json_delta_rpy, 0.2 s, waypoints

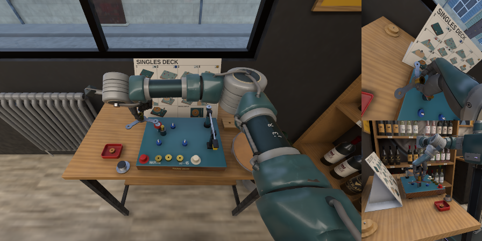R 588 25 940, 0 -1 -100, 92 -40 1, 7, tips 16 31 125, 15 61 126, 7 45 63, -10 43 56, -22 42 51. Base. Camera 133 -23 1346, 68 -18 -71, -26 -97 0

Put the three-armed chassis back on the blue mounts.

{"arm": {"position": {"x": -30.7, "y": -42.4, "z": 8.5}, "rotation": {"roll": -0.1, "pitch": 0.1, "yaw": -7.5}, "grip": 0.00, "thumb": {"thumb_x": 0.5, "thumb_y": 15.3, "thumb_z": -5.2}, "index": {"index_x": 2.3, "index_y": -16.1, "index_z": -5.6}, "middle": {"middle_x": 0.0, "middle_y": 0.0, "middle_z": 0.3}, "ring": {"ring_x": -0.1, "ring_y": -0.6, "ring_z": 0.2}, "little": {"little_x": 0.6, "little_y": -0.8, "little_z": 0.8}}}
